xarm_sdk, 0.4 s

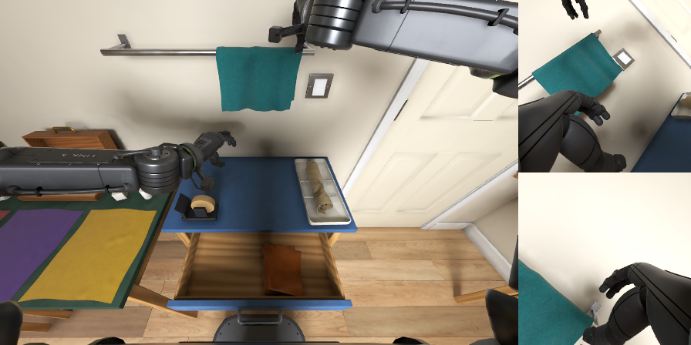R 636 -89 1317, 74 0 -67, 67 0 74, 50, tips 12 8 104, 20 70 106, 5 70 105, -8 34 56, -18 33 50. L 512 91 1068, 51 -26 -82, -73 37 -57, 50, tips 13 -9 104, 20 -71 106, 5 -71 105, -8 -33 55, -18 -33 50. Base. Head 0 46. Camera 134 0 1383, 69 0 -72, 0 -100 0
right.set_servo_cartesian([636.2, -89.3, 1316.7, 132.2, -0.1, 90.0])
right.set_gripper_position(522)
right.move_thumb(12.4, 8.2, 104.5)
right.move_index(19.9, 70.4, 105.6)
right.move_middle(5.1, 70.3, 105.4)
right.move_ring(-8.1, 33.7, 55.6)
right.move_little(-18.1, 32.8, 50.0)
left.set_servo_cartesian([512.0, 91.3, 1067.6, -145.2, -0.1, -116.9])
left.set_gripper_position(522)
left.move_thumb(12.8, -8.6, 104.0)
left.move_index(20.2, -70.6, 105.5)
left.move_middle(5.4, -70.8, 105.0)
left.move_ring(-7.9, -33.3, 54.9)
left.move_little(-17.8, -33.0, 50.1)
base.move(0.0, 0.0, 0.0)
head.move(0.0, 46.0)

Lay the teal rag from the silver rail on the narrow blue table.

right.set_servo_cartesian([641.5, -89.6, 1314.3, 132.2, -0.1, 90.0])
right.set_gripper_position(526)
right.move_thumb(12.5, 7.9, 104.5)
right.move_index(19.9, 70.6, 105.6)
right.move_middle(5.1, 70.5, 105.4)
right.move_ring(-8.1, 33.3, 55.0)
right.move_little(-17.9, 32.5, 49.3)
left.set_servo_cartesian([554.7, 101.4, 1137.5, -136.7, 0.0, -105.3])
left.set_gripper_position(526)
left.move_thumb(12.9, -8.2, 104.0)
left.move_index(20.2, -70.7, 105.5)
left.move_middle(5.4, -71.0, 105.0)
left.move_ring(-8.0, -34.0, 54.6)
left.move_little(-17.7, -33.1, 50.2)
base.move(-0.1, 0.1, 0.0)
